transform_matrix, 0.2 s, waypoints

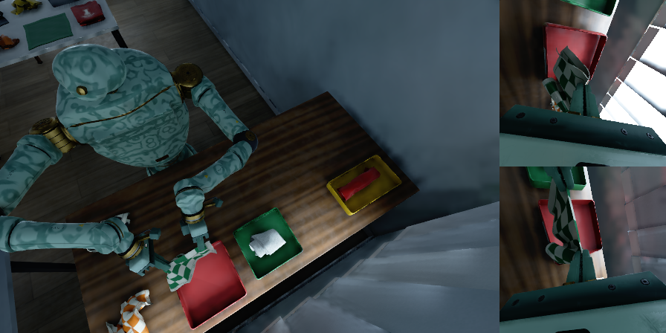R 616 -110 225, 54 26 -80, 83 -1 55, 2. L 616 13 225, 54 -25 -80, 83 1 56, 2. Base. Camera 763 118 1005, -37 21 -91, 50 87 0
right matrix: -0.140 0.832 0.536 0.616 0.966 -0.005 0.260 -0.110 0.219 0.554 -0.803 0.225; gripper: 0.002
left matrix: 0.131 0.830 0.542 0.616 0.968 0.011 -0.251 0.013 -0.215 0.558 -0.802 0.225; gripper: 0.002
base: 0.000 0.000 0.000

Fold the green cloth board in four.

right matrix: -0.125 0.867 0.481 0.598 0.966 -0.004 0.258 -0.110 0.225 0.497 -0.838 0.223; gripper: 0.004
left matrix: 0.117 0.864 0.490 0.597 0.969 0.009 -0.247 0.013 -0.218 0.504 -0.836 0.224; gripper: 0.004
